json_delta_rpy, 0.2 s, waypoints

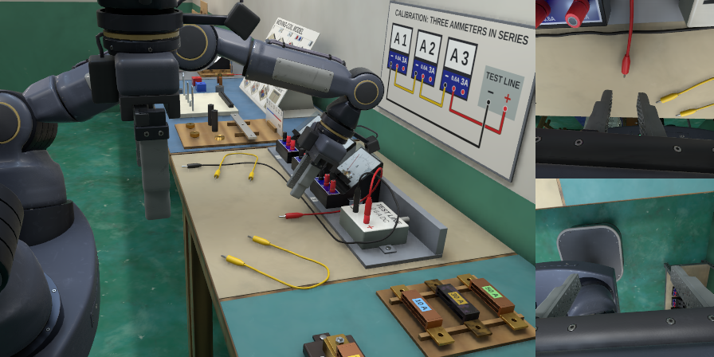R 259 -282 283, 0 0 -100, 0 -100 0, 110. L 551 97 70, -49 8 -87, -15 -99 -1, 30. Base. Camera 234 -734 479, 27 87 -40, 96 -28 3

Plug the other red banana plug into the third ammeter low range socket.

{"right": {"position": {"x": -0.2, "y": -0.1, "z": 0.0}}, "left": {"position": {"x": 0.3, "y": 0.9, "z": -11.5}, "rotation": {"roll": -0.3, "pitch": 1.8, "yaw": -0.6}}, "base": {"forward": -0.1, "left": -0.1, "turn_left": 0.0}}
